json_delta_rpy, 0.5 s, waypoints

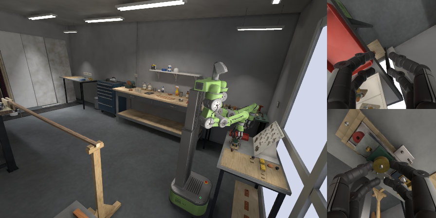R 325 134 64, -10 -10 -99, 72 -69 0, 26, tips 18 -21 147, 18 21 146, -18 11 144, -18 -10 143. L 441 476 97, 0 0 -100, 54 84 -1, 26, tips 18 21 146, 18 -21 147, -18 -21 147, -18 21 147. Base. Camera 278 -1432 766, -44 84 -32, 87 49 8

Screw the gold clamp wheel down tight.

{"right": {"position": {"x": -4.1, "y": 17.1, "z": 0.3}, "rotation": {"roll": 0.0, "pitch": -0.1, "yaw": -65.4}, "grip": 0.09, "thumb": {"thumb_x": 0.1, "thumb_y": 7.6, "thumb_z": -2.1}, "index": {"index_x": 0.0, "index_y": -10.2, "index_z": -2.9}, "middle": {"middle_x": 0.0, "middle_y": 0.2, "middle_z": -0.2}, "ring": {"ring_x": 0.0, "ring_y": 0.6, "ring_z": 0.0}}, "left": {"position": {"x": -0.1, "y": -0.2, "z": 0.1}, "rotation": {"roll": 0.1, "pitch": 0.0, "yaw": 0.0}, "thumb": {"thumb_x": 0.0, "thumb_y": 0.1, "thumb_z": 0.0}, "index": {"index_x": 0.0, "index_y": -0.3, "index_z": 0.1}, "middle": {"middle_x": 0.0, "middle_y": -0.3, "middle_z": 0.1}, "ring": {"ring_x": 0.0, "ring_y": 0.3, "ring_z": 0.1}}, "base": {"forward": -0.1, "left": 0.0, "turn_left": 0.0}}
